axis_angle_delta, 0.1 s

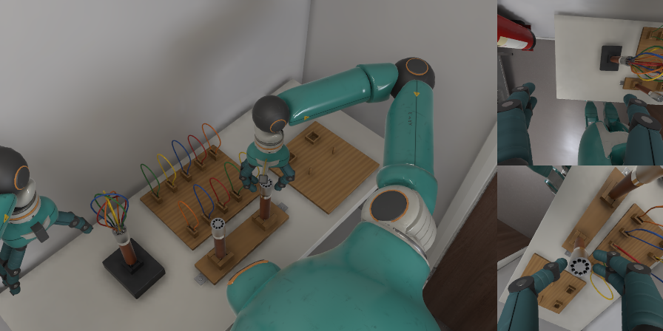R 349 -248 174, 1 1 -100, 79 62 1, 37, tips 0 -28 146, 12 27 146, -12 26 146. L 430 209 351, 2 1 -100, 0 -100 -1, 126, tips 0 75 145, 12 -74 147, -12 -74 147. Base. Camera -105 275 1155, 42 -43 -80, -72 -70 0

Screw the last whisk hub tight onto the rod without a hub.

right position: 0.1 -0.1 0.0; rotation: -0.07 0.01 1.00 0.9; gripper: 3.8; thumb: 0.0 0.0 0.0; index: 0.0 0.0 0.0; middle: 0.0 0.0 0.0
left position: 0.0 0.0 0.0; rotation: -0.19 -0.98 0.04 0.1
base: 0.0 0.0 0.0
